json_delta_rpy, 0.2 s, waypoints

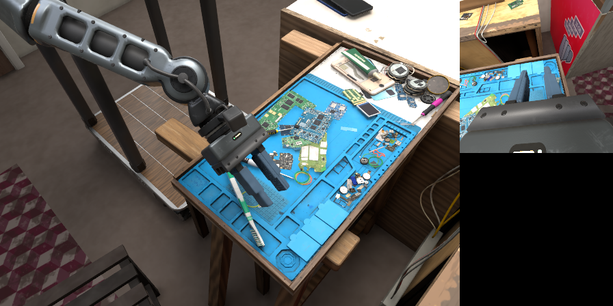R 852 -288 106, 81 -1 -59, -1 -100 1, 31. Camera 1038 -513 585, -48 39 -79, 71 70 -9

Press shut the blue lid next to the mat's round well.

{"arm": {"position": {"x": -29.7, "y": 0.0, "z": 23.1}, "rotation": {"roll": 0.2, "pitch": -0.7, "yaw": 0.1}, "grip": 0.75}}
